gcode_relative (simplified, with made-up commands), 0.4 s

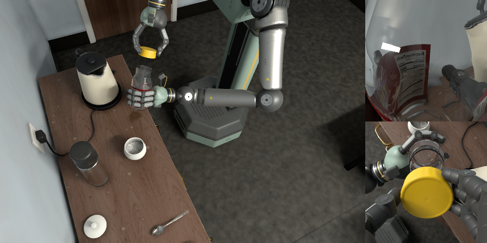R 526 175 309, 41 41 -82, 85 -50 17, 59, tips 0 -37 145, 23 27 146, 0 39 147, -23 33 146. L 639 250 183, 94 -21 27, -6 -88 -47, 25, tips 0 29 143, 23 -16 144, 0 -14 145, -23 -18 144. Camera 749 860 1009, -26 -44 -86, -90 42 5

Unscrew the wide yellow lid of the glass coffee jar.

T1 G91 G1 X-26.2 Y-39.7 Z12.3 A0.0 B0.0 C0.0 S44.0
T2 G91 G1 X15.1 Y-0.8 Z-37.6 A-9.0 B8.7 C0.8 S10.3
